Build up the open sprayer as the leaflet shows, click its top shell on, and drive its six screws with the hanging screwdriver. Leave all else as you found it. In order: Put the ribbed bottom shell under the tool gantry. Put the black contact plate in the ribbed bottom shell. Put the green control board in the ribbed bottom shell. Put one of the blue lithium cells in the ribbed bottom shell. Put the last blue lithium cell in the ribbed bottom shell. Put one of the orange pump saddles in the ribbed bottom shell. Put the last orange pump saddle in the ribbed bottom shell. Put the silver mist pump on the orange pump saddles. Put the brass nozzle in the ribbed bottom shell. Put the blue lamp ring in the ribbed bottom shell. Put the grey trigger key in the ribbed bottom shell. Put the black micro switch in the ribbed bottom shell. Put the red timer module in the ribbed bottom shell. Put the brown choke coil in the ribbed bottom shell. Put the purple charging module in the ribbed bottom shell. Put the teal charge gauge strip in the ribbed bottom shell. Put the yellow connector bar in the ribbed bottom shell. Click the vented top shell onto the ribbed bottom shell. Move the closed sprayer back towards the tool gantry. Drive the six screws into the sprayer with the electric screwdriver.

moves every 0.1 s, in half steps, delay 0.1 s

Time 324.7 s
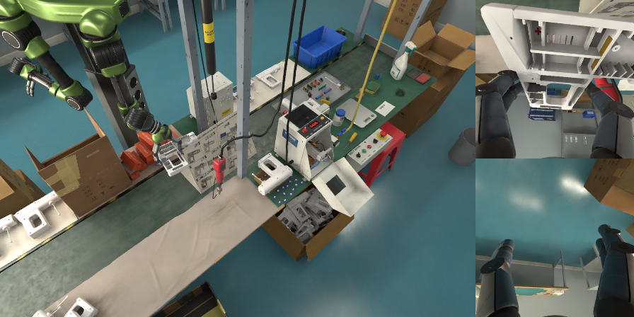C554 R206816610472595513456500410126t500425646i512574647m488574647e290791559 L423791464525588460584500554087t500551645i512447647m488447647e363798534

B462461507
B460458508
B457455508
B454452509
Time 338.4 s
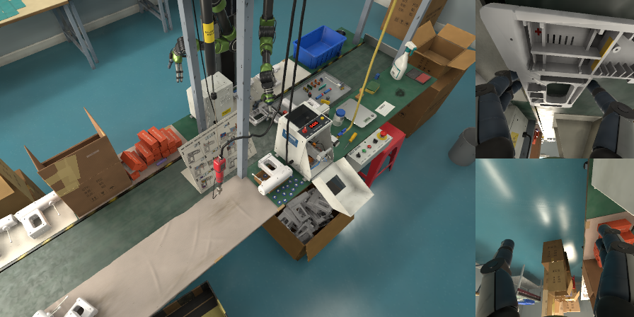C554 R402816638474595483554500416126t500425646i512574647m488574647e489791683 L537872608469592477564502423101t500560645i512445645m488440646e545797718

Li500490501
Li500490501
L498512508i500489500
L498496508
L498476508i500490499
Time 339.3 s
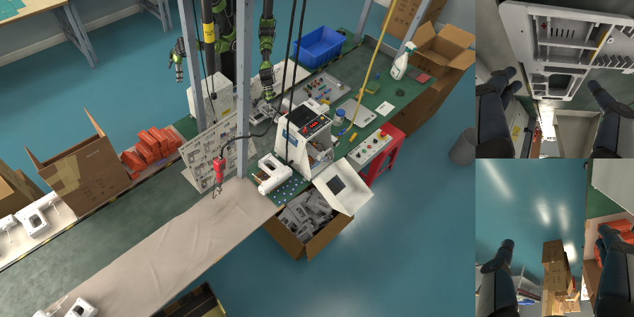C554 R401816638474595483554500416126t500425646i512574647m488574647e489791683 L537866609470592476565501424106t500561645i512435647m488440646e545798721

L500472500
Li500502500
hold
hold
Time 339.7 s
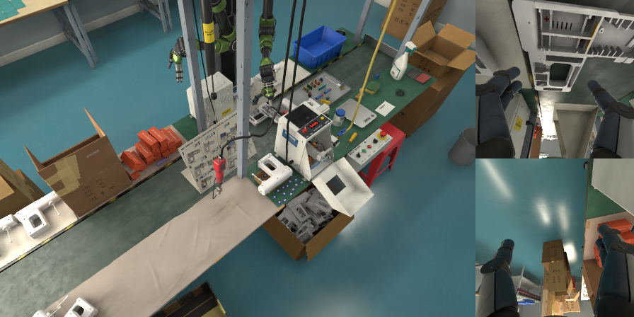C554 R401816638474595483554500416126t500425646i512574647m488574647e489791683 L537861609470592475565501424104t500561645i512440647m488440646e545798722

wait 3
L500500504
hold
hold
L500500502
hold
hold
L502514498
L502528496498502500500
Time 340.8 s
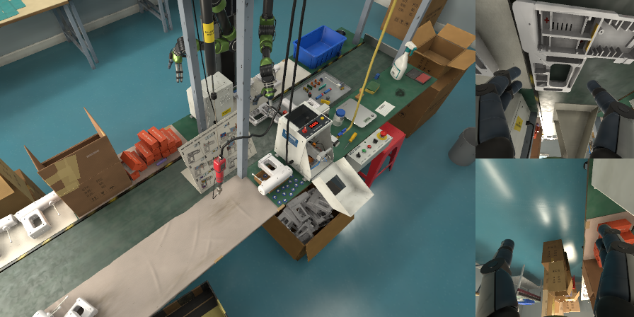C554 R402816638474595483554500416126t500425646i512574647m488574647e489791683 L537861609470592475565501424103t500561645i512440646m488440646e545798722

L502540496
L500542496
L500538498
L500532500
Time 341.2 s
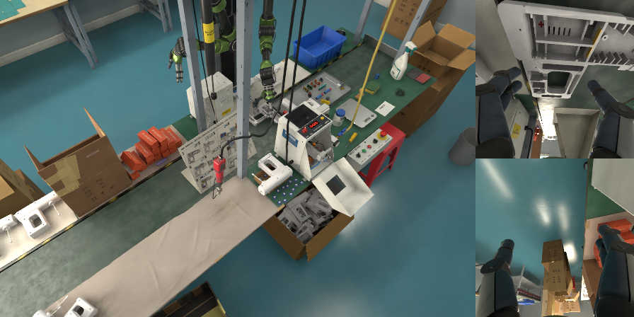C554 R402816638474595483554500416126t500425646i512574647m488574647e489791683 L537867608470592475564500423103t500561645i512440646m488440646e545797720

L500520502
hold
L500502502
hold
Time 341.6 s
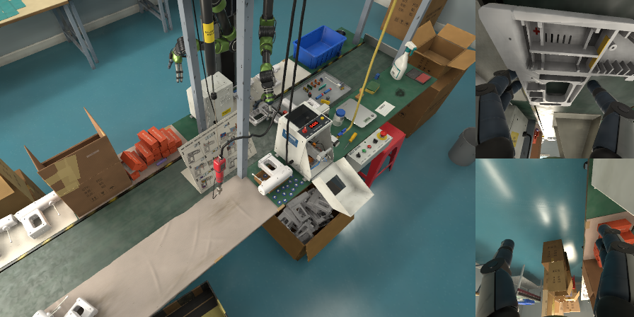C554 R402816638474595483554500416126t500425646i512574647m488574647e489791683 L537872608470592475564500423103t500561645i512440646m488440646e545797719

hold
Lt500490500i500509500m500510500
Lt500496501i500503501m500504501
Lt500487501i500511501m500510501
Lt500477499i500519500m500518500
Lt500469497i500526499m500524499
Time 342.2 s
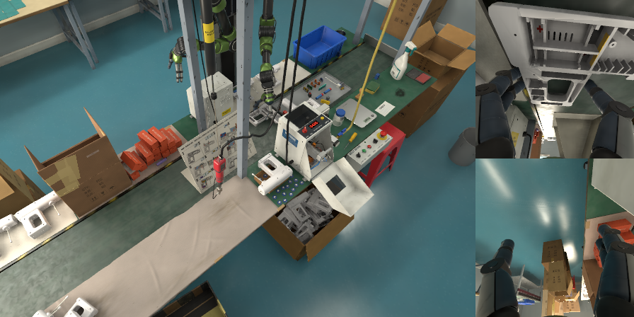C554 R401816638474595483554500416126t500425646i512574647m488574647e489791683 L537872608470592475564500423092t500554646i512444647m488446647e545797719

Lt500472497m500525499
Lt500471496i500525499m500527498
hold
Li500526499
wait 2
L500498502
L500494500
L506494492500496500500
L512494484500494500500
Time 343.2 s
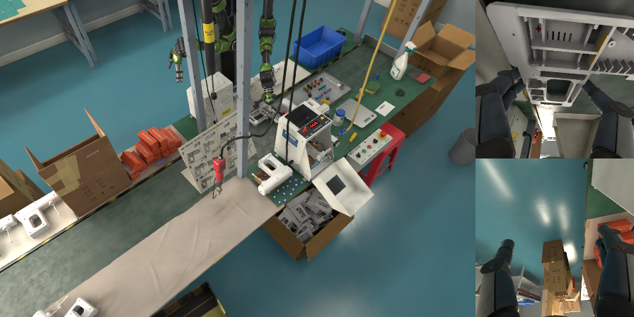C554 R402816638474595483554500416126t500425646i512574647m488574647e489791683 L537872608470592475564501423087t500551645i512447647m488447647e545797719

L514496480500492500500
L512500482500492500500
L508504490
L504506496
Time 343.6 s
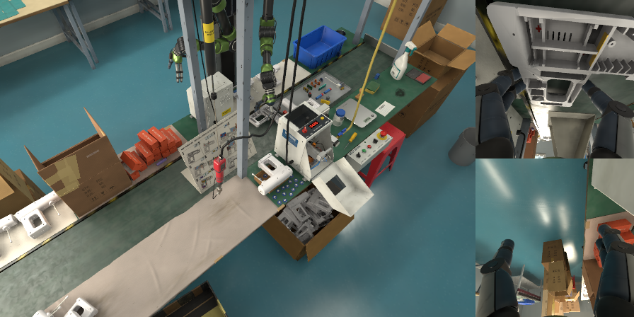C554 R402816638474595483554500416126t500425646i512574647m488574647e489791683 L539871605470592474567501426087t500551645i512447647m488447647e545797716

hold
L500502502
hold
hold
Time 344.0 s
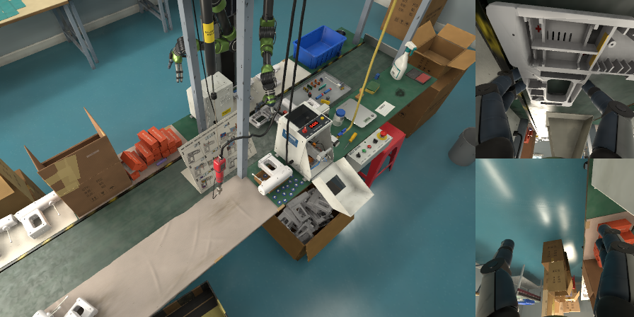C554 R401816638474595483554500416126t500425646i512574647m488574647e489791683 L540872604471592474568501427087t500551645i512447647m488447647e545796715

Lt500485499i500513500m500514500
Lt500499500i500500501m500500501
Lt500501500i500499500m500499500
Lt500502500i500497500m500498500
Lt500503500i500497500m500497500
L498500502t500508500i500494500m500495500
Li500497500m500496500
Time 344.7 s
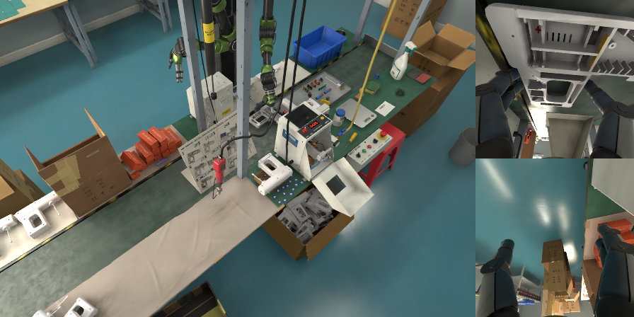C554 R402816638474595483554500416126t500425646i512574647m488574647e489791683 L540872604471592474568501427094t500554645i512443647m488443647e545796715

Lt500504501i500500499m500499500
Li500501500m500501500
Li500501500
L500486502t500499500
L500460502
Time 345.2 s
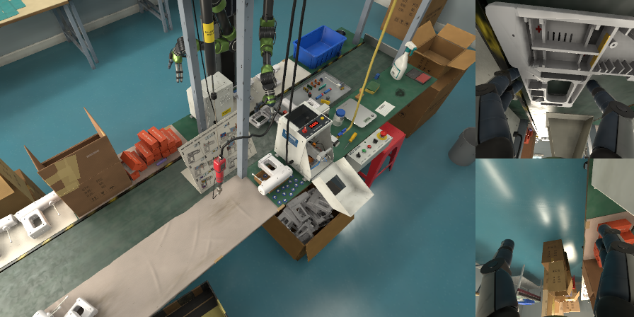C554 R402816638474595483554500416126t500425646i512574647m488574647e489791683 L540872604471592474568501427102t500560646i512441647m488441647e545796715

L500442502
L500436500
L498452502
L500472502
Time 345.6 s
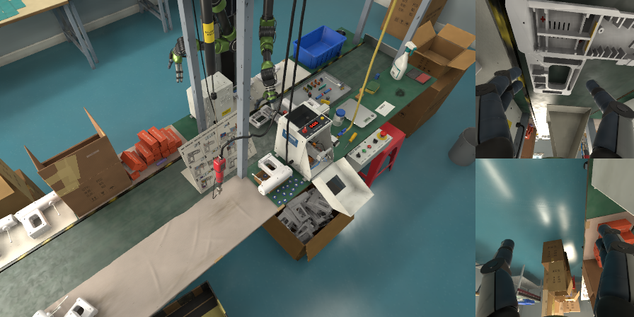C554 R402816638474595483554500416126t500425646i512574647m488574647e489791683 L540863604471592474568501427101t500559646i512441647m488441647e545797717

hold
hold
hold
hold
L518494518502492500500t500492500i500508500m500508500
